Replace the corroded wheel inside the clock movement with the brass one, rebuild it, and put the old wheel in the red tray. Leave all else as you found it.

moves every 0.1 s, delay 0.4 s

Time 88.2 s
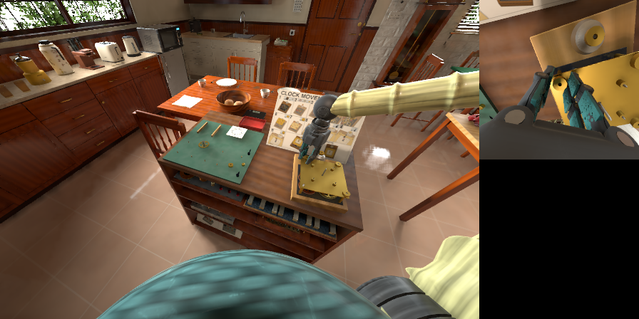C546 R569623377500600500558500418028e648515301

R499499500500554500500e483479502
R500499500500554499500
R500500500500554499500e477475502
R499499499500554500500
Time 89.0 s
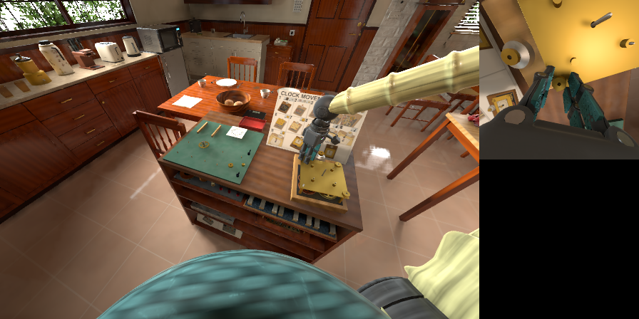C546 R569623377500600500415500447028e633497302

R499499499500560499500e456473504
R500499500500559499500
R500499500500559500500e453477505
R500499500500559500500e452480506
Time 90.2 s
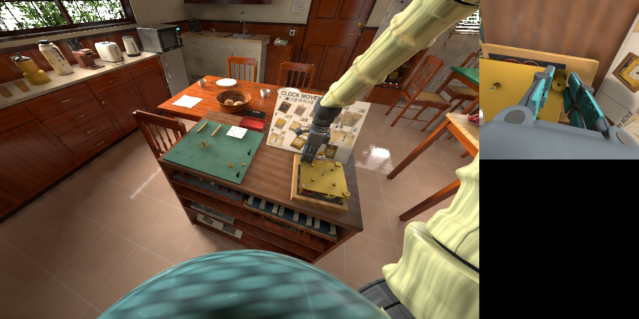C546 R569623378500600500549500587027e577467308

hold
hold
hold
R500500500500476500500e520503497
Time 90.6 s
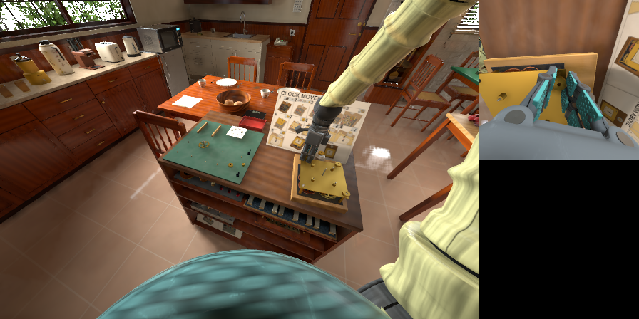C546 R569623377500600500558500581020e572466309

R499500500500453500500
R500500499500446501500e547510494
R500500500500445501500
R500500500500445501500e553517493
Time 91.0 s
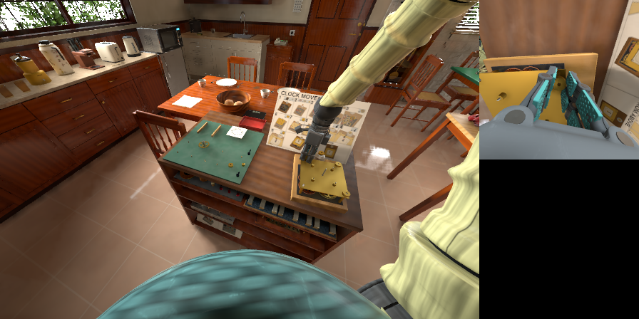C546 R569623377500600500554500584020e572466309

R499500500500445502500
R499500500499445502500
R499500500499445501500e550526495
R499500500500445501500
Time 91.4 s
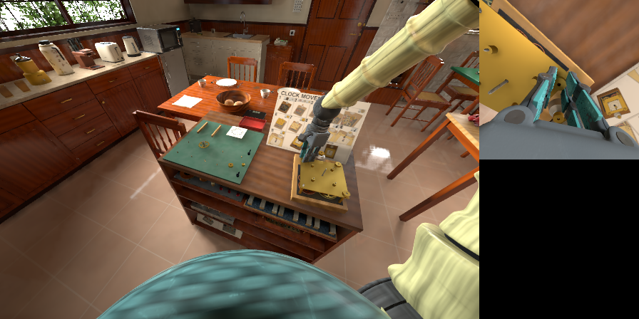C546 R569623377501600500475500597020e588470307

R499500500500446502500e546529496
R499500500500445502500e543531496
R499500500500445502500e540531495
R499500500500445501500e536532497
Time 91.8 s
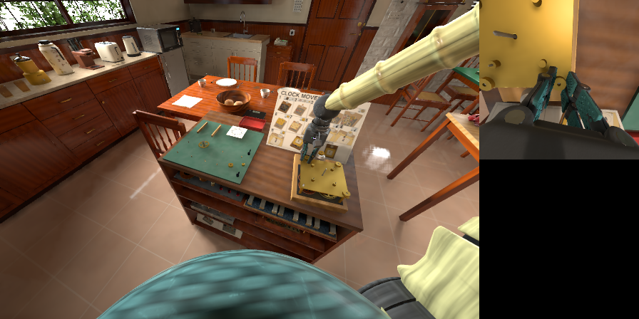C546 R569622377501600500412501547020e610479304

R499500500500446501500
R499500500499445502500e528529498
R499500500499445501500e525529498
R499500500500446501500
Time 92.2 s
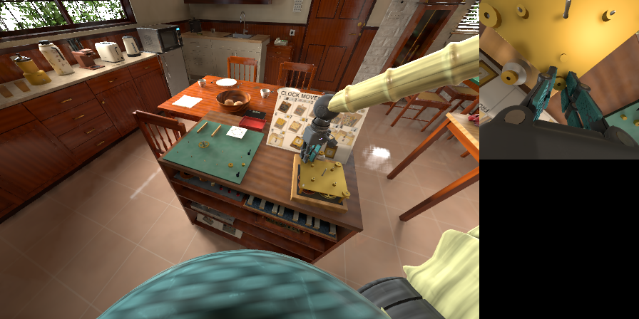C546 R569622377501600500406501466020e627491303

R499500500500447501500e519524499
R499500500499448501500
R499500500499448501500e516522499
R499500500500448501500
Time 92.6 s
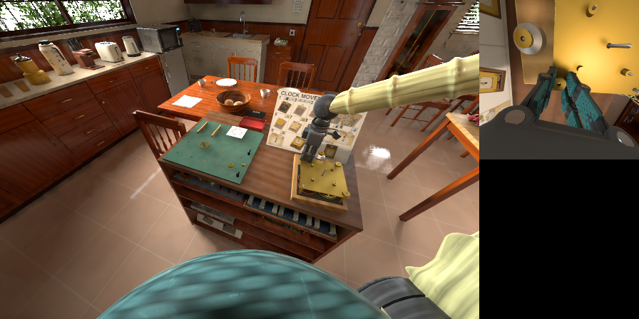C546 R569622377501600500462501408020e638503302

R499500500499448501500
R499499500499447501500e510517500
R499499500500447501500
R499499500500448501500e511519499
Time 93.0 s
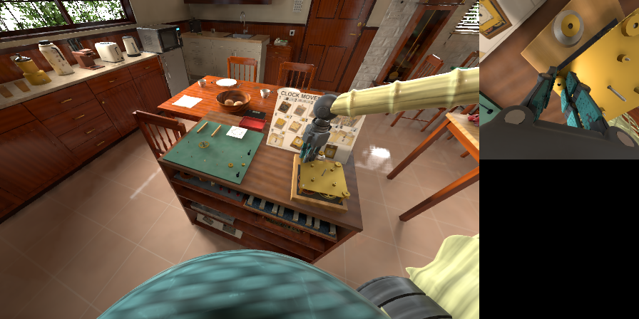C546 R569622377501600500539500408020e646512301

R499498499500448501500e512522499
R499498500500459500500
R499499500500480500500
hold
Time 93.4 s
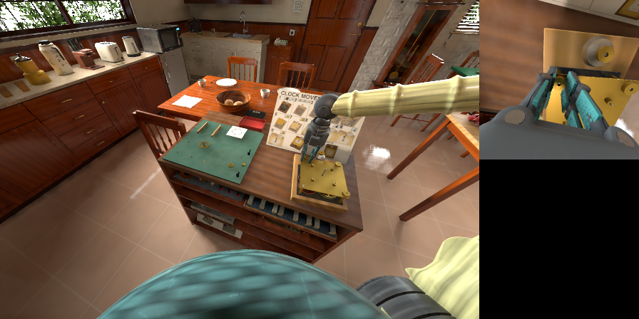C546 R569622378500600500593500463020e650519301

hold
R499488499500503500500e502500496
R497478500500507500500
R488478504500514500500
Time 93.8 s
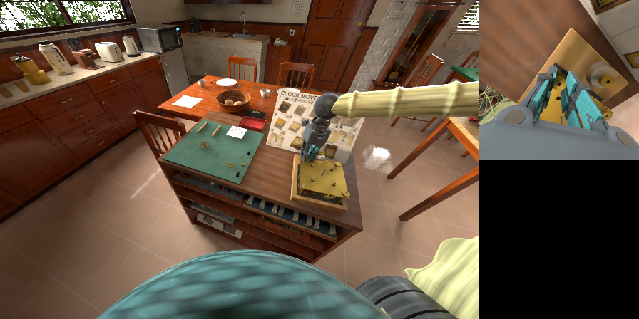C546 R569622378500600500600500510020e653525301

R478483510500520500500
R465494516500526500500
R456504520500531500500e458475538
R452510522500533499500e453478542
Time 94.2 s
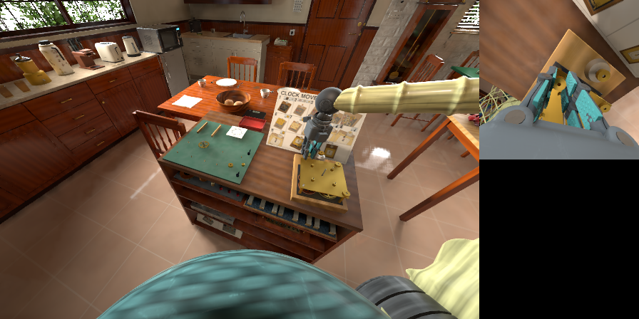C546 R568616378500600500600500502020e653524300

R451512522501534500500
R452512521501534500500
R452512521501534500500
R452513522501534500500e448490532
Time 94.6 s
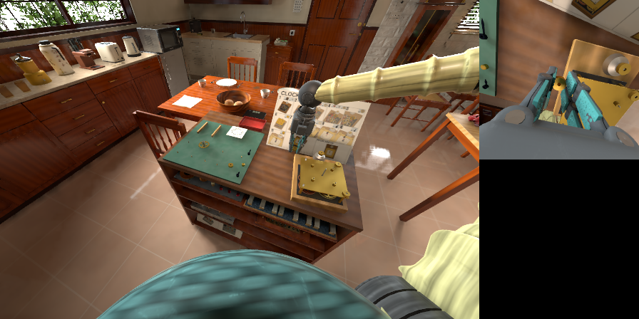C546 R552615385501600499592499461020e640513311

R452513522501534501500
R453513522501534501500
R452512521501534500500
R452512521501533500500e444498523
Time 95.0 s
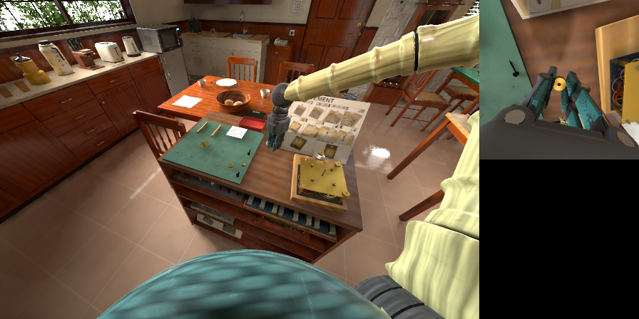C546 R531620394501600499562499421020e616505328

R454512521501532500500e447502520
R461511518501529500500e453503516
R468511515501524500500e460503512
R477515511501521501500
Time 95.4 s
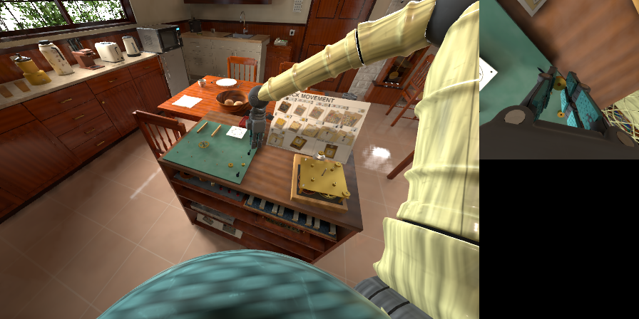C546 R510626403501600499515499401020e591502340

R485520507501518501500
R493524504500513500500
R498523502500509500500
R500517499
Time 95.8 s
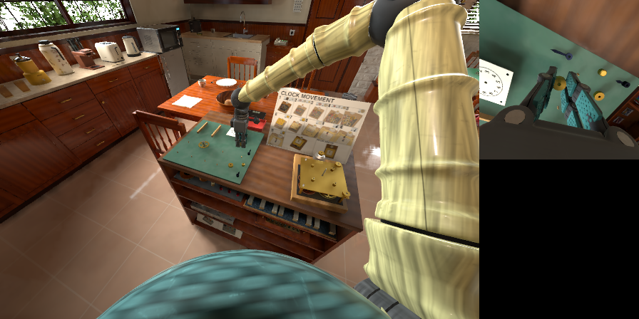C546 R494631411501600500474500403020e570503347

R500508499
hold
R500502500500500500500
hold
